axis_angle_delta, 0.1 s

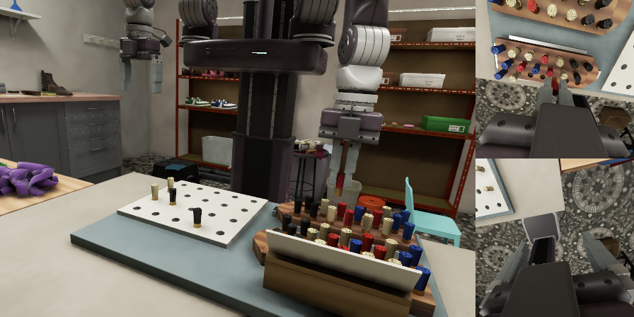R 317 -201 248, 0 0 -100, 0 -100 0, 94. L 396 340 118, 1 -1 -100, 1 -100 1, 13. Base. Camera 915 362 270, -88 -39 -25, -42 91 6

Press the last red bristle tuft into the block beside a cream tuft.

right position: 0.0 0.0 0.0
left position: -1.8 4.1 -1.0; rotation: 0.90 0.43 0.02 0.5; gripper: 0.0
base: 0.0 0.0 0.0
